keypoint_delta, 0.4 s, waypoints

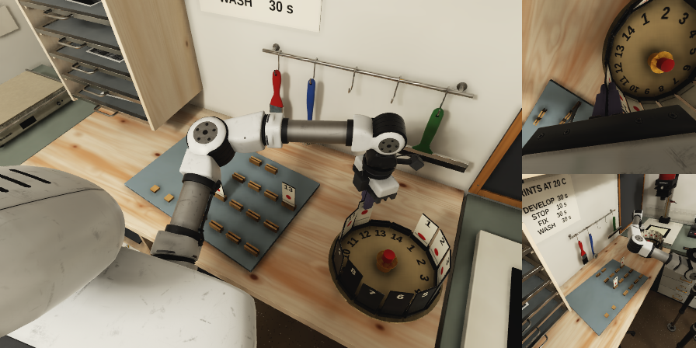R 228 656 491, 0 100 0, 30 0 -96, 2. Base. Camera 844, -4 74 67, 100 5 0

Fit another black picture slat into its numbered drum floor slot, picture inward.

R500509500501501496498501504 B500500500
